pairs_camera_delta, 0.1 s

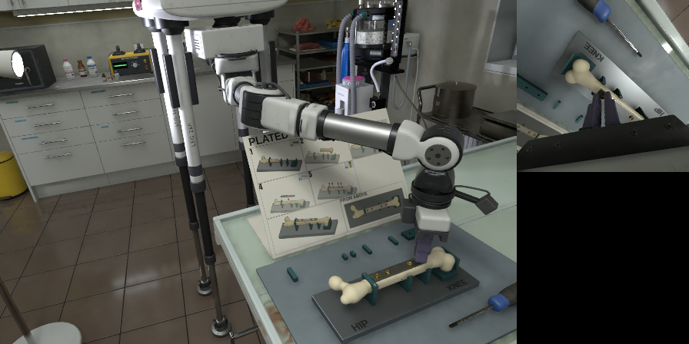R 315 158 661, 7 89 45, -25 45 -86, 7. Base. Camera 552, -7 -89 -45

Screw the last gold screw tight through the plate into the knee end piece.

position x=+1 y=+0 z=-1 rotation rx=+1.6 ry=+25.4 rz=+12.8 grip=-7
